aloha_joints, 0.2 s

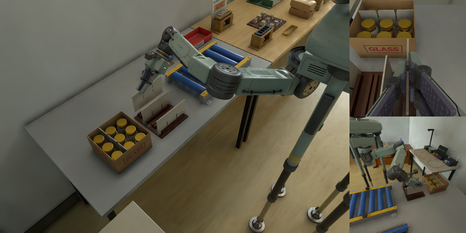R joints -69 109 94 98 120 105 -111, 725 362 152, 3 79 -61, 100 -4 0, 2. Torso joints 598. Base. Camera 66 881 880, 46 -49 -74, -76 -65 -4
[-1.198, 1.905, 1.642, 1.710, 2.087, 1.840, -1.936, 0.02, 0.598, 0.000, 0.000, 0.000]

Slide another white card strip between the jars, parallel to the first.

[-1.230, 1.965, 1.575, 1.700, 2.048, 1.828, -1.844, 0.00, 0.598, 0.000, 0.000, 0.000]
